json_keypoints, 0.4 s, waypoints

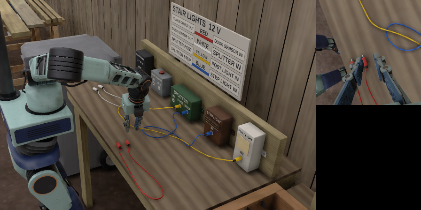R 338 -109 930, 7 35 -94, 99 -15 1, 28. Base. Camera -215 -1240 1778, 44 74 -51, 87 -49 3
{"arm": {"points": [329.8, -150.8, 1042.5, 314.0, -105.8, 929.8, 361.2, -112.9, 930.4]}, "base": [0.0, 0.0, 0.000]}

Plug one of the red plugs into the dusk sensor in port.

{"arm": {"points": [318.6, -154.6, 1039.5, 298.1, -111.4, 926.9, 345.7, -114.4, 927.1]}, "base": [0.1, 0.0, 0.000]}
